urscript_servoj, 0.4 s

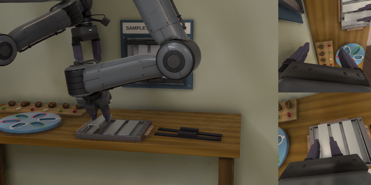R joints -3 34 -82 116 74 -49 -168, 270 -121 51, 64 0 -76, 0 -100 0, 33. L joints 20 -10 -33 94 21 -114 87, 463 -22 200, -1 -11 -99, -95 31 -3, 94. Torso joints 589. Camera -1105 -565 460, 95 22 -23, 22 -98 -2
servoj([-0.0588, 0.5849, -1.4339, 2.0187, 1.2922, -0.8599, -2.9303]) # right
rq_move(165) # right
servoj([0.3444, -0.1710, -0.5788, 1.6410, 0.3605, -1.9893, 1.5228]) # left
rq_move(0) # left
set_torso([0.589])

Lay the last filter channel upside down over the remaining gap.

servoj([-0.0508, 0.5838, -1.4296, 1.9762, 1.2384, -0.8566, -2.8659]) # right
rq_move(170) # right
